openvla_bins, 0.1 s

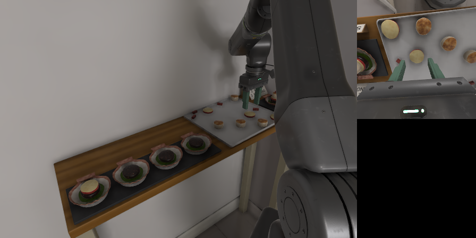R 286 -61 857, 5 87 49, -83 31 -46, 54. Base. Camera 443, -6 -87 -49

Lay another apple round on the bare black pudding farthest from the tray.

127 128 127 128 128 128 126 128 128 128
